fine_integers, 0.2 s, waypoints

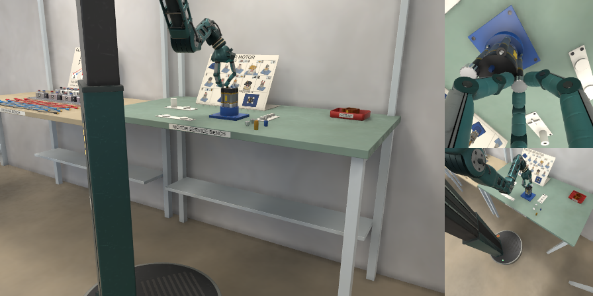R 426 334 1001, 0 1 -100, -90 44 0, 16, tips 0 -16 151, 14 8 151, -14 8 152. Base. Camera -227 -1204 1166, 38 89 -26, 92 -39 0
42630,33390,100097,-16664,26594,108,1641,0,-1620,15083,1439,831,15112,-1446,835,15160,0,0,0

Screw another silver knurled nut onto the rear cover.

42703,33480,100182,-10726,29529,-5,161,0,-723,14705,144,83,14414,-2,38,14366,-2,-1,-2
